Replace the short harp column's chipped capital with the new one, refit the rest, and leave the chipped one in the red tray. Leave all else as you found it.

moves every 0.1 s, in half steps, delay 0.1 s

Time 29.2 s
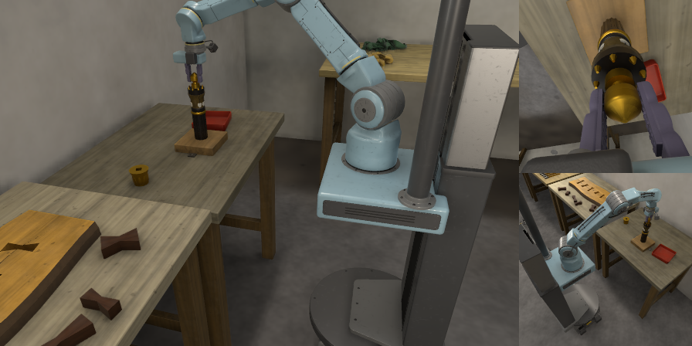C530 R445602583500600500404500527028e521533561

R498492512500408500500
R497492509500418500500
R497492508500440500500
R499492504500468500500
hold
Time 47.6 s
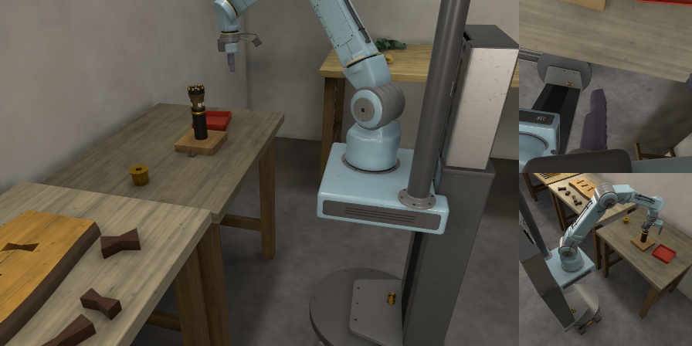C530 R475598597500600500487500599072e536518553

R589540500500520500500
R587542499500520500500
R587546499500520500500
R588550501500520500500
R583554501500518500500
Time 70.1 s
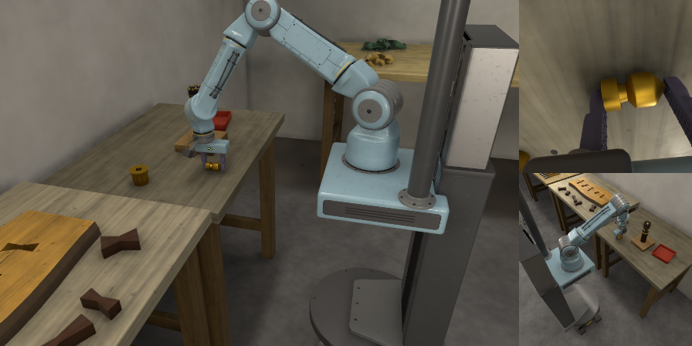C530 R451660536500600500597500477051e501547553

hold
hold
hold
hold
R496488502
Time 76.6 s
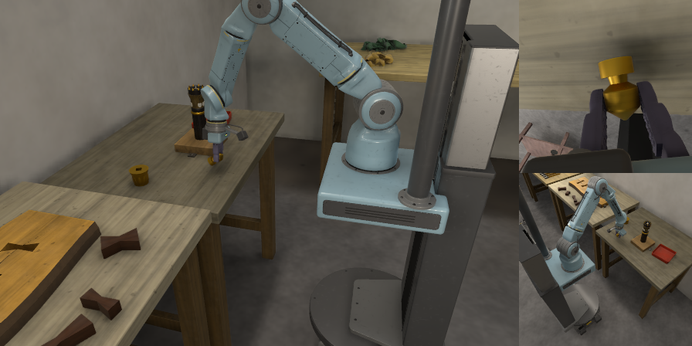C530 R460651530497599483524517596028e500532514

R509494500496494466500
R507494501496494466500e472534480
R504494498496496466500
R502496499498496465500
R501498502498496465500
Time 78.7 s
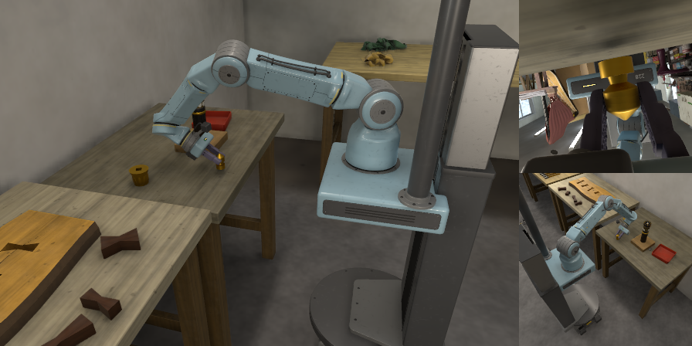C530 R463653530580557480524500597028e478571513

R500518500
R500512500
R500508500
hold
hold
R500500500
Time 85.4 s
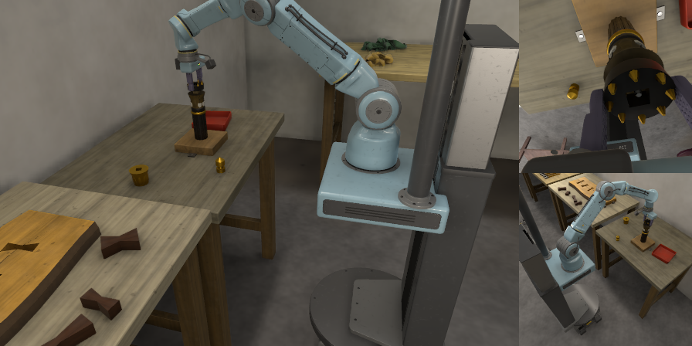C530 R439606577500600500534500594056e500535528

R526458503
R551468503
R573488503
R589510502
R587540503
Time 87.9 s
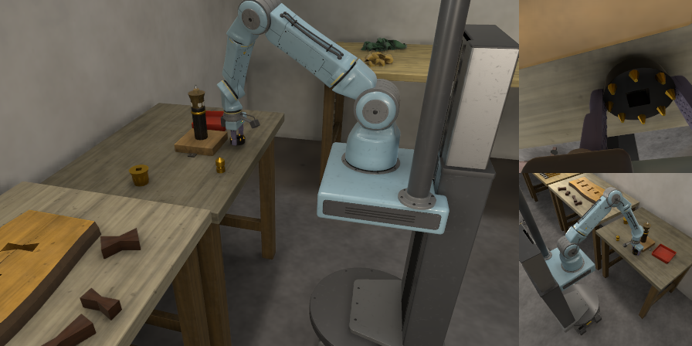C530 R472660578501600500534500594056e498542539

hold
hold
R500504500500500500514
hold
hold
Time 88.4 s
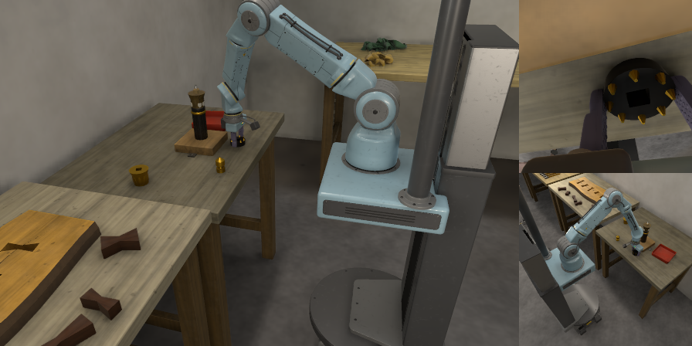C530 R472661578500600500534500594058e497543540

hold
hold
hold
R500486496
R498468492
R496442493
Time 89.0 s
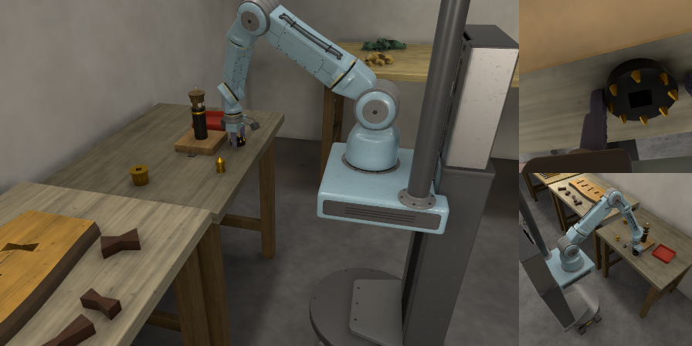C530 R472661578500600500534500594070e498543539

R496422497
R496410500
R493402499
R488402499e531456464
R482400500
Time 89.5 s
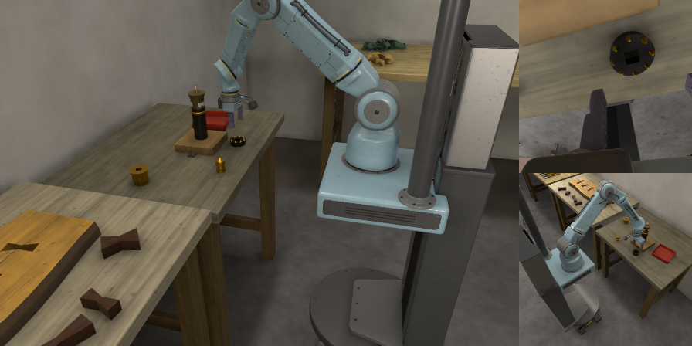C530 R471639577500600500534500594070e505530531

R475406499
R464408500
R452416497
R437426496
R422448497
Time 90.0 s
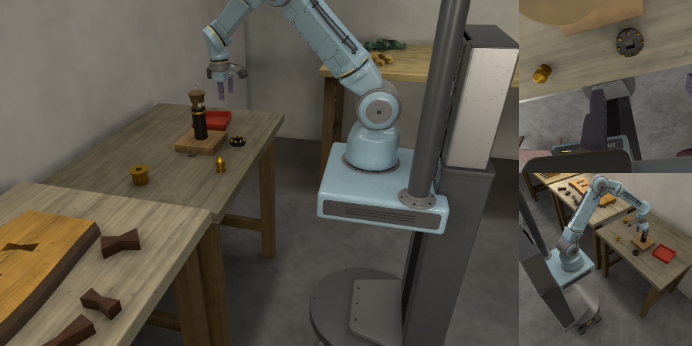C530 R463613577500600500534500594070e511523525

R413474497
R415500496
R430518495
R454534498
R479542502
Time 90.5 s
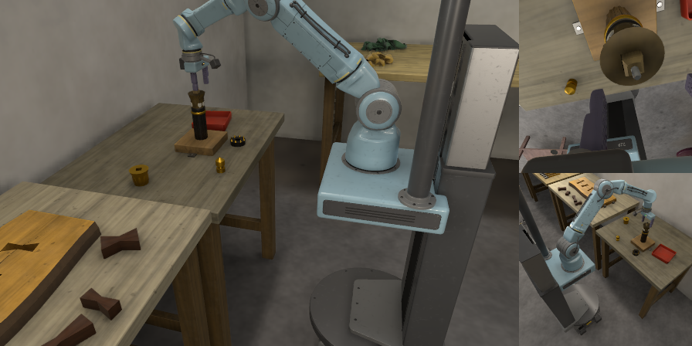C530 R440608575501600500534500594070e500535527

R495536507
R502526508
R503512505
hold
hold
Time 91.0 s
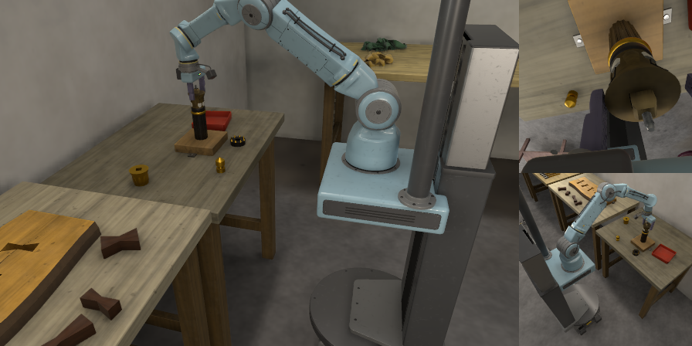C530 R439615577500600500534500594070e498537528

R500500500500500500493
hold
hold
hold
R500500500500500500460
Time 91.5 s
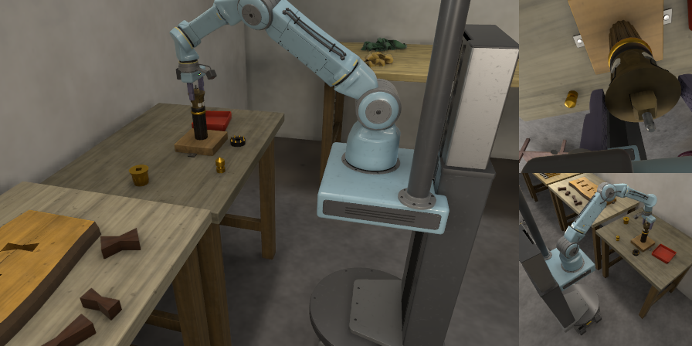C530 R439615577500600500534500594063e498537528

R500500500500500500460
R500500500500500500490
R499500498500500500490
R499500498500500500490
hold
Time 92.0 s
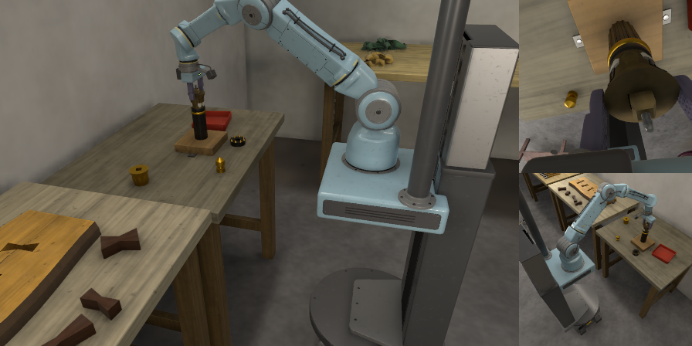C530 R439615577500600500534500594058e498537528

hold
hold
R499482498e500496491
R499462498
R499446498
R499436498
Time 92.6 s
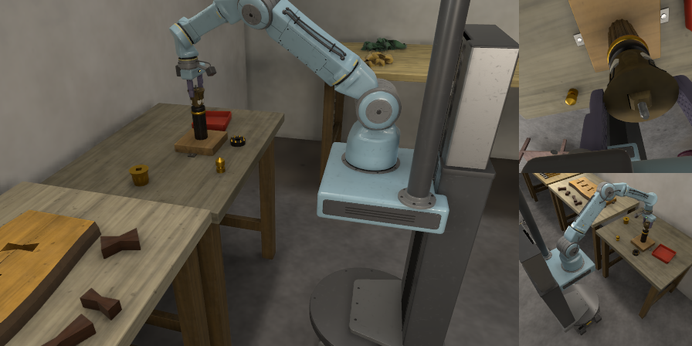C530 R439610577500600500534500594057e499535527

R499430498
R500430500
R500434513
R504442534
R507458563
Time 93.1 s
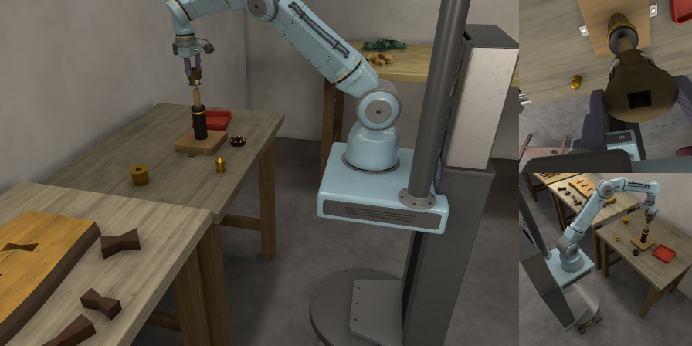C530 R439593578500600500534500594057e503532528

R510478587
R512498604
R514514607
R511532602
R511552593501500502500
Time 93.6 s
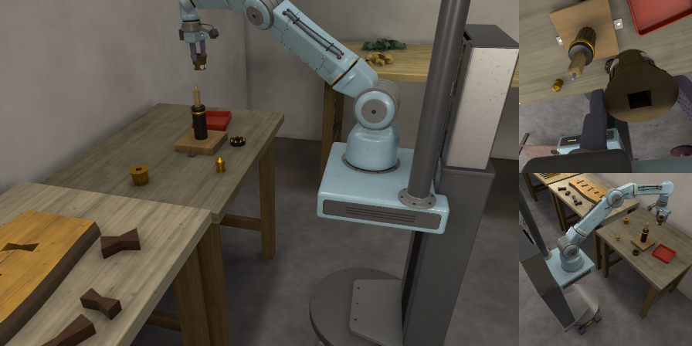C530 R442589601501600500534500594057e502542547

R508570579
R508582565
R506594551
R504600538
R503606528
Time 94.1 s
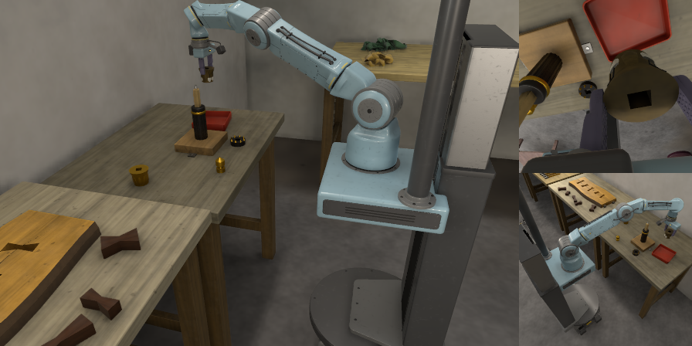C530 R444608621500600500534500594057e501559563

R503606519
R503602510e483542506
R501590506
R499568503
R501542502
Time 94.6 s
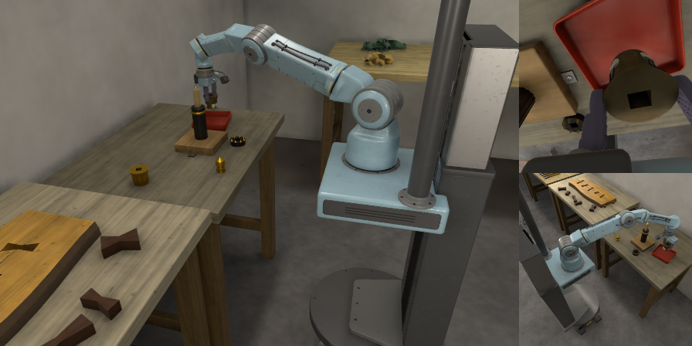C530 R445637626500600500534500594057e498571566

R502522499
hold
hold
hold
R498514501
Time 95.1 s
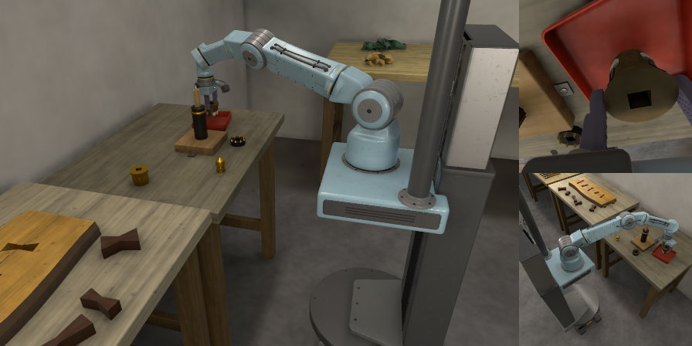C530 R445643626500600500534500594057e497573566

R498530501
R500542500
R500540500
R500530500
R500520500
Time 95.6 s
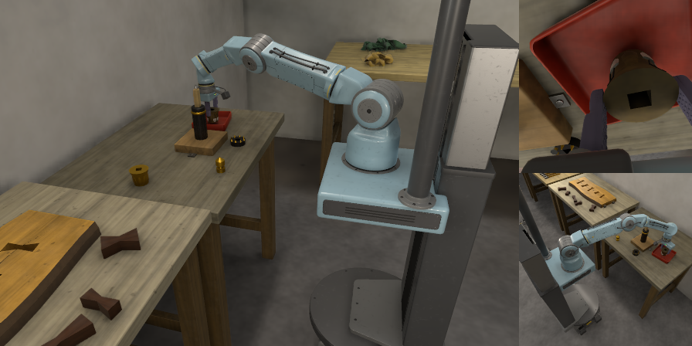C530 R445650626500600500534500594057e496578567

hold
R500504500
hold
hold
R500500500
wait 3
R500500500500500500514
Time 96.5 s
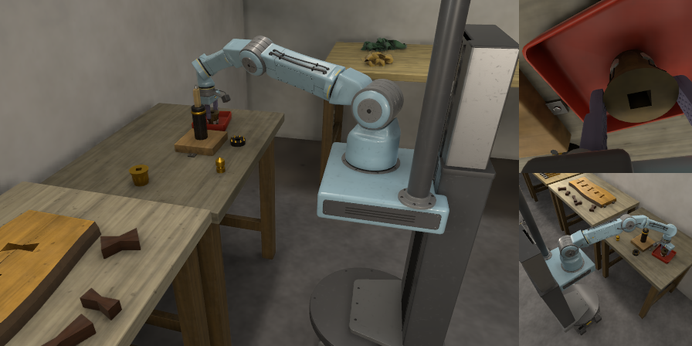C530 R445652626500600500534500594057e496579567

hold
hold
hold
hold
hold
R497486495
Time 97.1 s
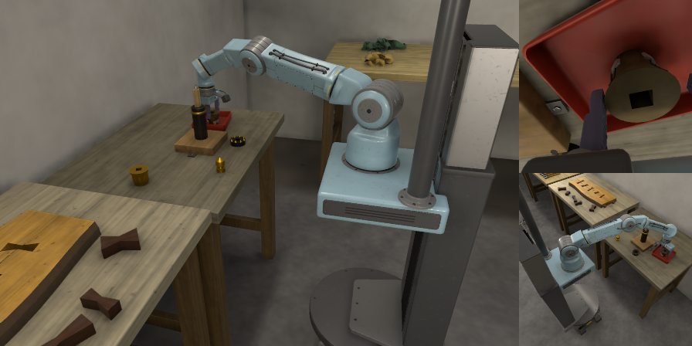C530 R445652626500600500534500594071e496579567

R495466491
R495438487500498500500
R494416483
R487406466500496500500
R479408450
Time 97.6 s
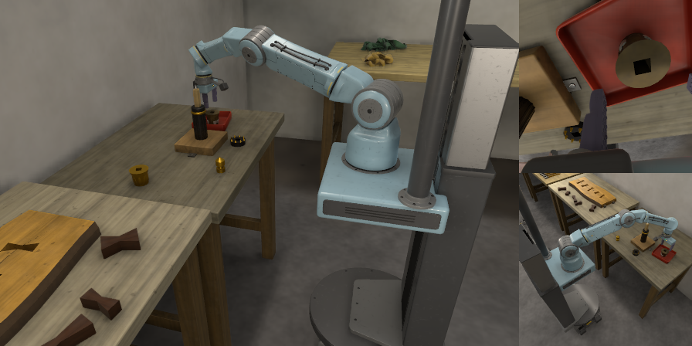C530 R443637623500600500533500594071e497571565

R473420433499496498500
R469434421499496498500
R466448410500496500500
R463458404500496500500
R461470401
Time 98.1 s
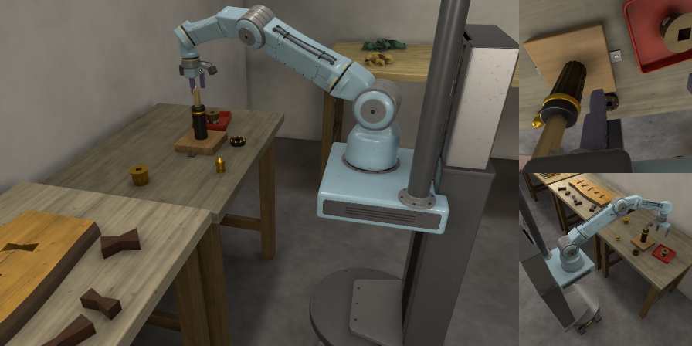C530 R435618602500600500529500596071e495555550

R460478399500496500500
R461484401500496500500e485482436
R460486399500496500500e485488434
R460494399499496498500
R460496399500496500500
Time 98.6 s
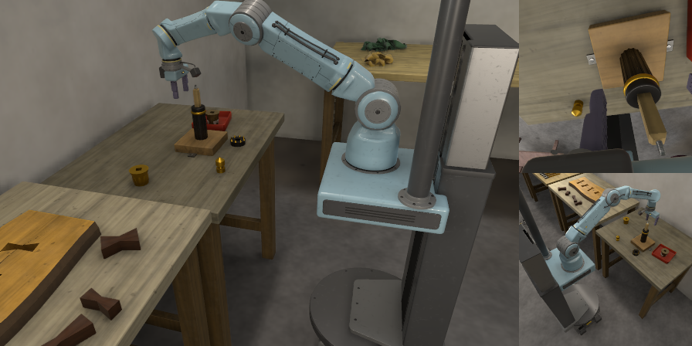C530 R424613574500600500526500596071e492548532

R460500399500496500500
R459504397
R459510397500496500500
R461514401
R461518401500496500500
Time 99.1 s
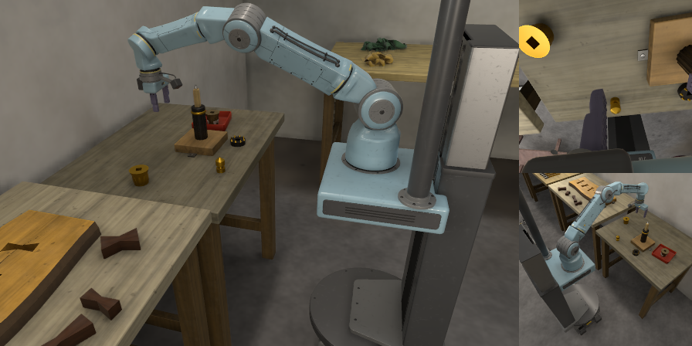C530 R413614546500600500523500597071e488549518

R461526401
R463538404500496500500
R464548411
R468566420498496501500
R473578433
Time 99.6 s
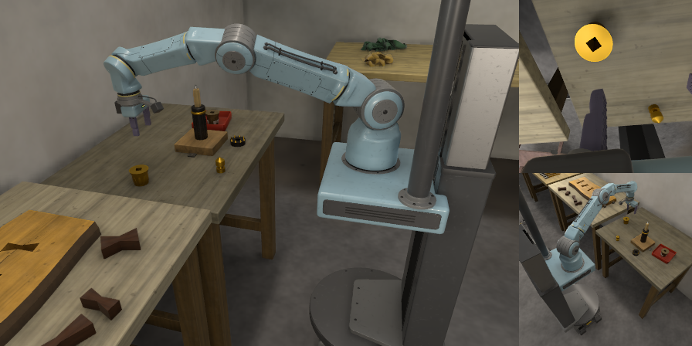C530 R403624520500600501520499598071e482560505

R481586454500498500500
R487586471500496500500
R495568487
R500546496
R500522500
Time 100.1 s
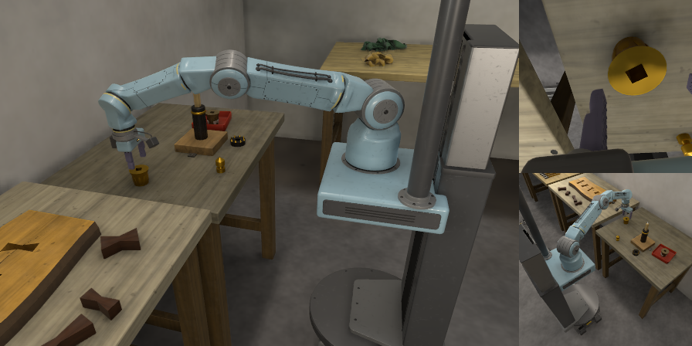C530 R399645511500600500517500599071e478574501

hold
hold
hold
hold
R499516498
R499530498
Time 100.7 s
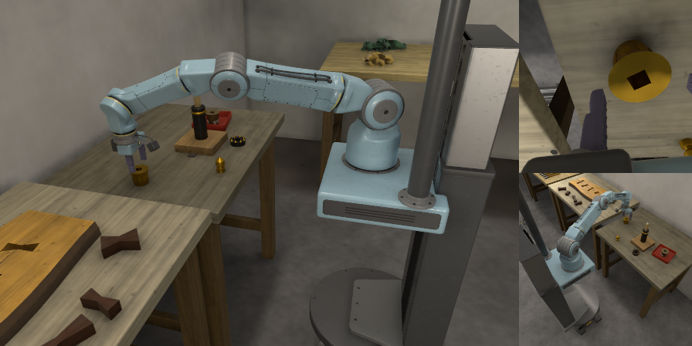C530 R399647511500600500517500599071e477576501

R501532502
R502522508e498512496
R501514506
hold
R500498500
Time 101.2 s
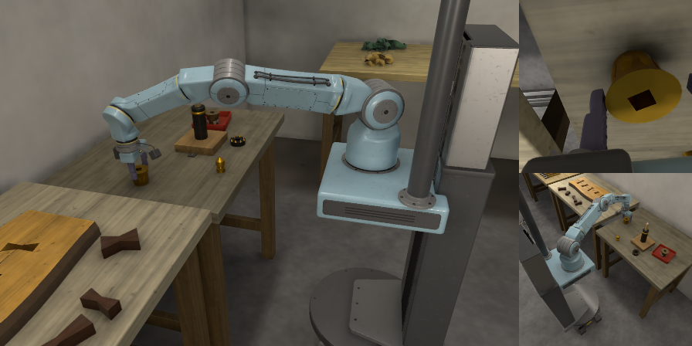C530 R399654511500600500517500599071e476580500

R500498500500500500491
hold
hold
hold
R500500500500500500460
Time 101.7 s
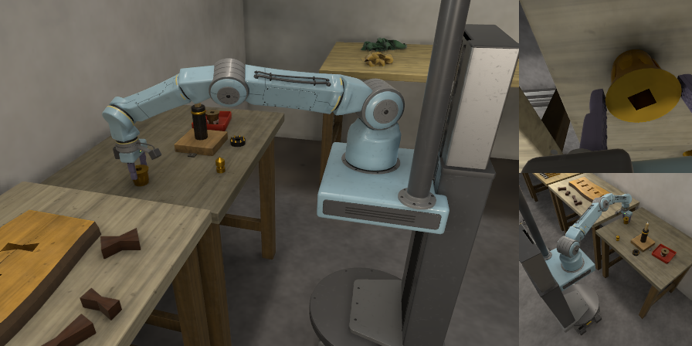C530 R399653511500600500517500599062e476579500

R500500500500500500460
R500500500500500500490
R500500500500500500490
R500500500500500500490
hold
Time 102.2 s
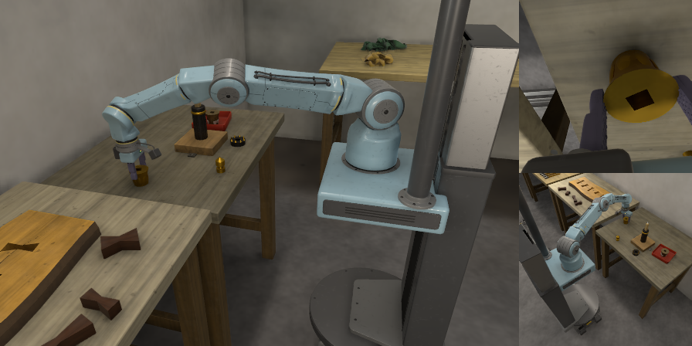C530 R399653511500600500517500599057e476579500

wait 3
R500484500
R500464500
R501438502500504500500
R501420502500506500500
R503404505500510500500
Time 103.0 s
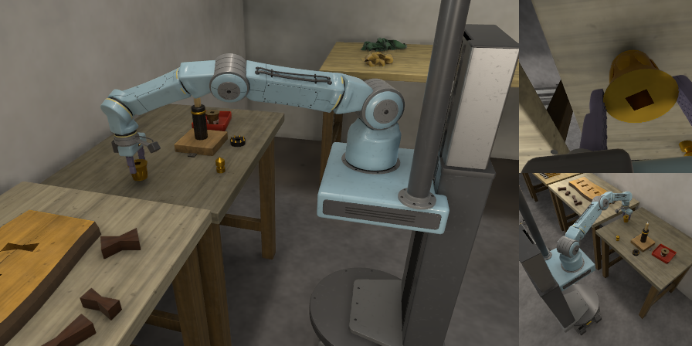C530 R399646512500600500518500598057e477575500

R506400508500512500500
R508398516500510500500
R511400521499510498500
R514402529499512498500
R520408535500512500500
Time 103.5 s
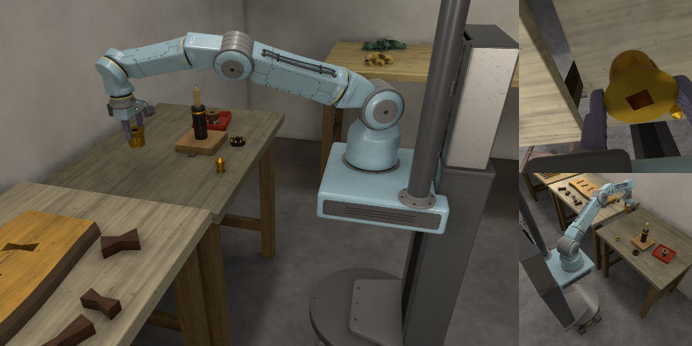C530 R401619515500600500528500596057e481562503

R525410546500512500500
R531418552499510498500
R533430562499510498500
R540438570500512500500
R543448577500512500500
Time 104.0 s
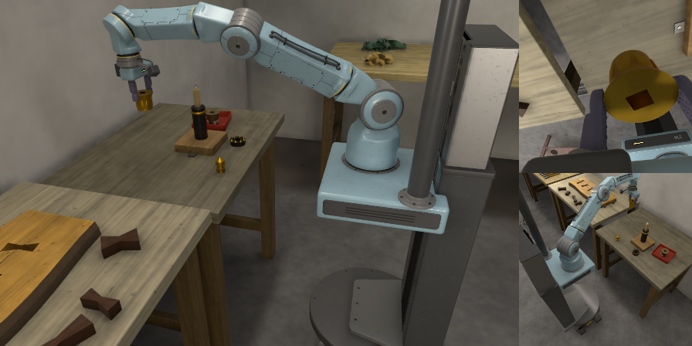C530 R408595528500600499538500592057e487550509

R544460579500510500500
R548472586502512499500e526464525
R550480587502512499500e526468525
R550488587500510500500e522472531
R550496591500510500500
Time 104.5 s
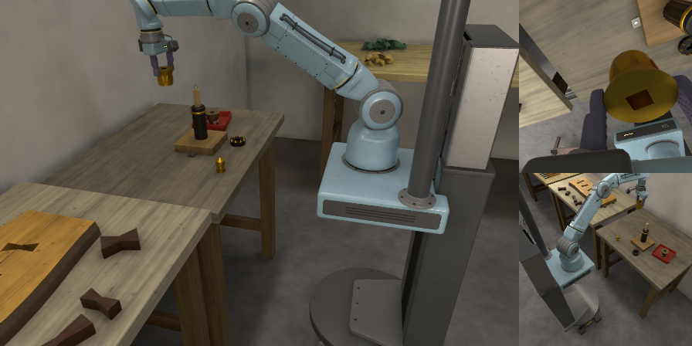C530 R421585550500600500548500588057e495538517

R549506589500512500500
R548514586500512500500
R540528571500510500500
R532540555502510499500
R519540533
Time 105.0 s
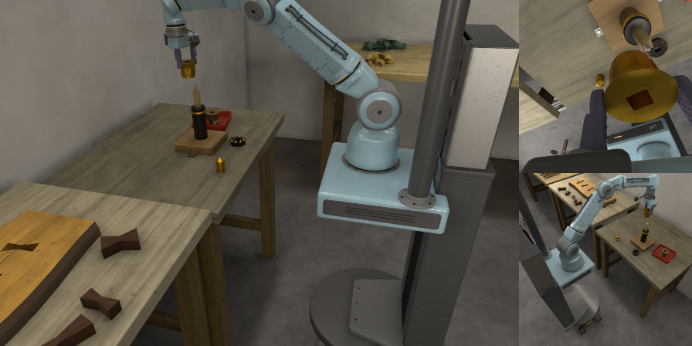C530 R434588573500600499557501582057e500534526

R509532513500504500500
R502520504
hold
hold
hold
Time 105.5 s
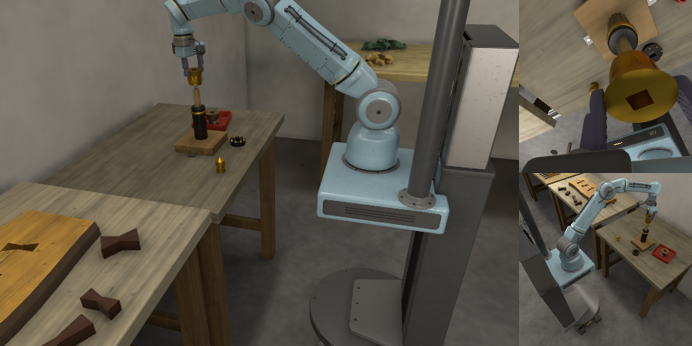C530 R437595578500600499560500580057e500535528

R499510498
R502522499
R500528500
R500530500
R500540500
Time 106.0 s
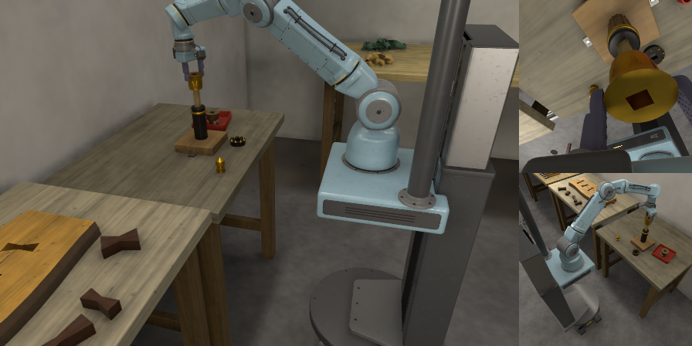C530 R437600578500600499560500580057e500535528

R500550500
R500554500
R500554500
R502540499
R500524500
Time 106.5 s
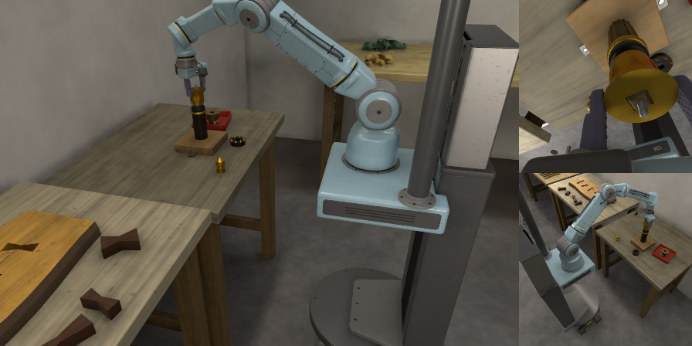C530 R437613578500600499560500580057e497539528

R500510500
R500504500
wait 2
R500502500499500498514
Re496504496
hold
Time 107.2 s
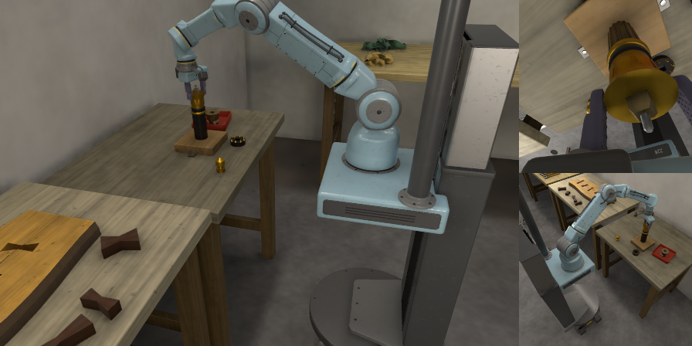C530 R437615578501600500560500580060e496540527

hold
hold
R500500500
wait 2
R496486496
R496472493
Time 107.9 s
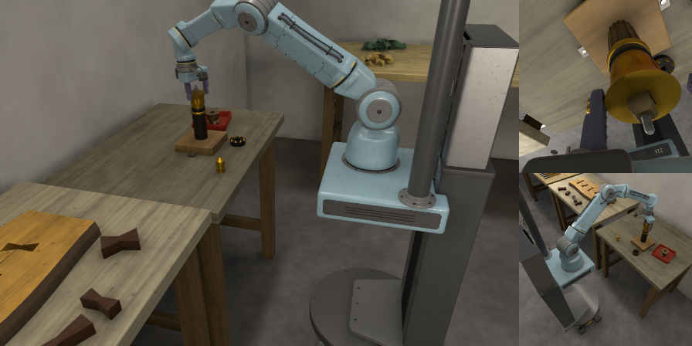C530 R437614578501600499560500580071e496540527

R510462493501496502500
R528462497500494500500
R554470500500492500500
R576486500500490500500
R589508500500488500500
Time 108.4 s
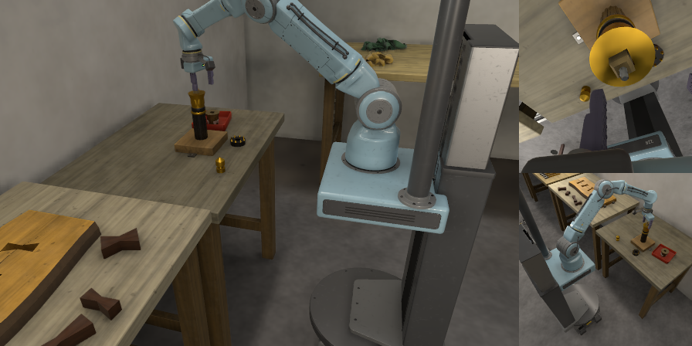C530 R445607577500600500556500583071e501533525

R588530501500488500500
R579556501500488500500
R564572499500488500500e506496504
R547584499500488500500
R536592500500488500500
